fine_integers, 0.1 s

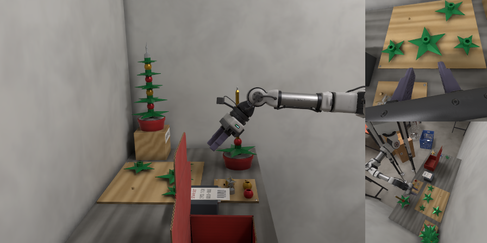R 804 43 121, 41 57 -71, 81 -59 0, 44. Base. Camera -64 919 512, 74 -63 -24, -66 -75 -4
80383,4295,12123,-23367,-11938,-9594,4445,0,0,0

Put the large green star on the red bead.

83936,8365,10617,-23855,-11136,-9887,4445,7,-1,0
